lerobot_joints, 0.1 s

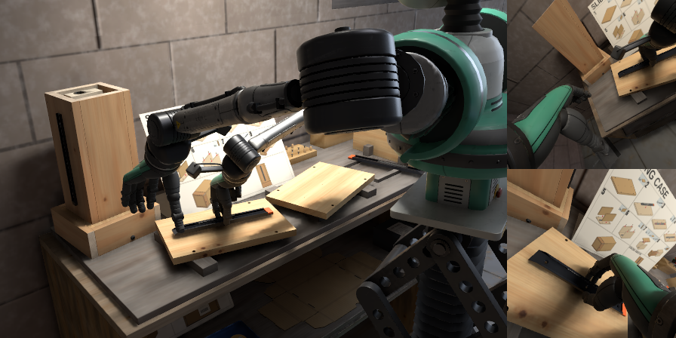R joints 73 -14 -97 62 -140 94 -67, 467 141 899, 0 0 -100, 85 -53 0, 23, tips 15 27 124, 23 64 125, 6 65 125, -10 43 56, -22 42 51. L joints 35 111 -47 121 98 -34 2, 395 399 1040, -1 -1 -100, -97 26 1, 96, tips 15 12 123, 21 -106 124, 4 -106 125, -13 -107 122, -28 -104 102. Torso joints 340. Base. Camera -207 944 1454, 54 -75 -38, -82 -58 -3
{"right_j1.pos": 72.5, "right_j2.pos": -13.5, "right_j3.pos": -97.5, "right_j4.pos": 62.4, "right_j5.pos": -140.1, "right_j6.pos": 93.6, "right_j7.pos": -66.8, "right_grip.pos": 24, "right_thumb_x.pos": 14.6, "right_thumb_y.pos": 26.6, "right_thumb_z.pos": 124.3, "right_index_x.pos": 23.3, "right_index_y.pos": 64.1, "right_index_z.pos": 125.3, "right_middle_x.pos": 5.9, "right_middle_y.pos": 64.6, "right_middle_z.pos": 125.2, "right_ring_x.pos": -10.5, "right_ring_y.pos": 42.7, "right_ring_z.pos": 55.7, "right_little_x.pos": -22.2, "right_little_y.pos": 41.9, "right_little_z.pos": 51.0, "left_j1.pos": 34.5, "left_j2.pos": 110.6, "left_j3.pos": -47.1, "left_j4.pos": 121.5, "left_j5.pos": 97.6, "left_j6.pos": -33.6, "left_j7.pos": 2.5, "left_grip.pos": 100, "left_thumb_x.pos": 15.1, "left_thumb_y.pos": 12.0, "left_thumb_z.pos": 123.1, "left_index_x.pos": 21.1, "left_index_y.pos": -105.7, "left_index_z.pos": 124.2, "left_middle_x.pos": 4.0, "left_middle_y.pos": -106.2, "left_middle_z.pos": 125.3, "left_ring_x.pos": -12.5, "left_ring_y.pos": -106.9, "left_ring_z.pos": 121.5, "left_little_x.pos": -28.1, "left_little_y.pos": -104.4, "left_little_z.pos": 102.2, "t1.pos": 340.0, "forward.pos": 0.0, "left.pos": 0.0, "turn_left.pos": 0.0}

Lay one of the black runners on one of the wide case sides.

{"right_j1.pos": 72.0, "right_j2.pos": -14.3, "right_j3.pos": -98.2, "right_j4.pos": 60.8, "right_j5.pos": -140.5, "right_j6.pos": 93.2, "right_j7.pos": -66.6, "right_grip.pos": 9, "right_thumb_x.pos": 15.9, "right_thumb_y.pos": 36.7, "right_thumb_z.pos": 121.8, "right_index_x.pos": 22.6, "right_index_y.pos": 58.5, "right_index_z.pos": 123.8, "right_middle_x.pos": 5.7, "right_middle_y.pos": 59.9, "right_middle_z.pos": 123.4, "right_ring_x.pos": -10.6, "right_ring_y.pos": 42.8, "right_ring_z.pos": 55.3, "right_little_x.pos": -21.8, "right_little_y.pos": 41.9, "right_little_z.pos": 51.2, "left_j1.pos": 34.5, "left_j2.pos": 110.6, "left_j3.pos": -47.2, "left_j4.pos": 121.5, "left_j5.pos": 97.6, "left_j6.pos": -33.6, "left_j7.pos": 2.5, "left_grip.pos": 100, "left_thumb_x.pos": 15.1, "left_thumb_y.pos": 12.0, "left_thumb_z.pos": 123.1, "left_index_x.pos": 21.1, "left_index_y.pos": -105.7, "left_index_z.pos": 124.2, "left_middle_x.pos": 4.0, "left_middle_y.pos": -106.2, "left_middle_z.pos": 125.3, "left_ring_x.pos": -12.5, "left_ring_y.pos": -106.9, "left_ring_z.pos": 121.5, "left_little_x.pos": -28.1, "left_little_y.pos": -104.4, "left_little_z.pos": 102.2, "t1.pos": 340.0, "forward.pos": 0.0, "left.pos": 0.0, "turn_left.pos": 0.0}
